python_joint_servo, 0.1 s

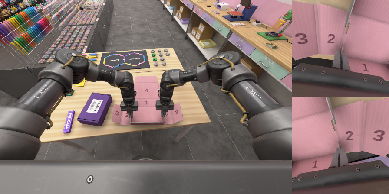R joints 84 10 -122 85 -60 12 -15, 445 -121 48, -28 -1 -96, 2 -100 0, 3. L joints 85 7 -125 86 -57 13 -10, 441 104 48, -27 0 -96, 2 -100 0, 3. Torso joints 827. Base. Head 0 54. Camera 121 0 714, 59 0 -81, 0 -100 0
right.servo_j([1.463, 0.167, -2.138, 1.491, -1.053, 0.213, -0.262])
right.gripper.move(0.003)
left.servo_j([1.484, 0.127, -2.181, 1.505, -0.992, 0.227, -0.168])
left.gripper.move(0.003)
torso.move(0.827)
base.move(0.000, 0.000, 0.000)
head.move(0.001, 0.943)

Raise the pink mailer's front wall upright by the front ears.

right.servo_j([1.452, 0.196, -2.147, 1.627, -0.996, -0.067, -0.169])
right.gripper.move(0.000)
left.servo_j([1.475, 0.149, -2.195, 1.634, -0.942, -0.045, -0.082])
left.gripper.move(0.000)
